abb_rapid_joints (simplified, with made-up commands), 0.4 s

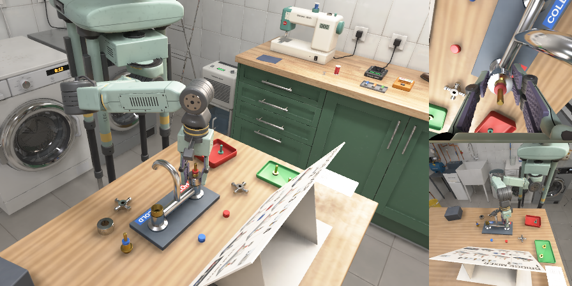R joints 62 106 -76 97 -72 102 86, 714 -100 87, 1 -1 -100, -74 -67 0, 39. Torso joints 600. Base. Camera 1291 -498 681, -65 52 -56, 59 80 6
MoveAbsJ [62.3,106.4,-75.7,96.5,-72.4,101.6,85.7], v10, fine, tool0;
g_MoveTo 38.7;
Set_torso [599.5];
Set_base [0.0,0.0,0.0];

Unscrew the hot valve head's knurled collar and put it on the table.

MoveAbsJ [61.1,105.4,-74.8,96.1,-73.1,102.9,33.2], v20, fine, tool0;
g_MoveTo 33.5;
Set_base [-0.1,-0.1,0.0];
